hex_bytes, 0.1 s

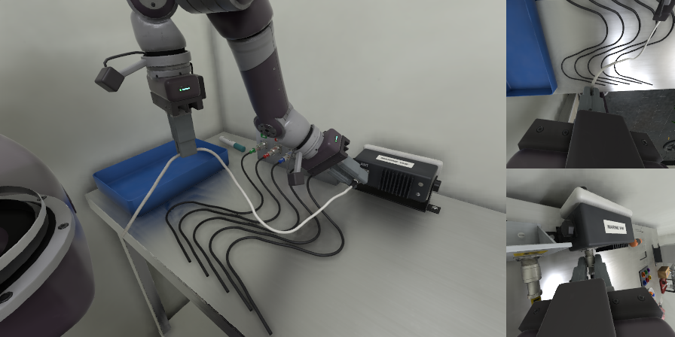R 201 315 481, 77 63 -6, 54 -70 -47, 17. L -128 191 417, 1 100 0, 58 0 -82, 4. Base. Camera 373, -3 50 87, 100 6 0

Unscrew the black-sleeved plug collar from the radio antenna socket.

7FA7FE7FF800800800A857FB7FF7FE800800800FFF800800800
